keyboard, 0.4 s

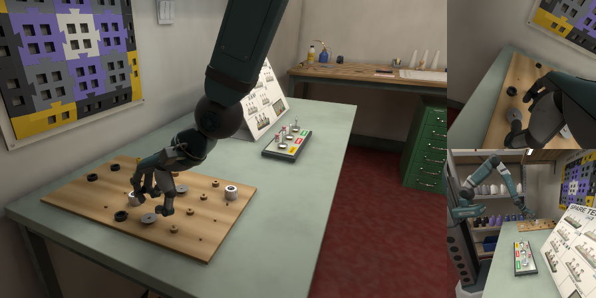R -139 333 444, -18 96 -21, -76 0 65, 23, tips 17 21 106, 17 73 108, 6 43 74. Base. Camera 375, 0 42 91, 100 0 0

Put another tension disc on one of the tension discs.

> a6 f18 w2
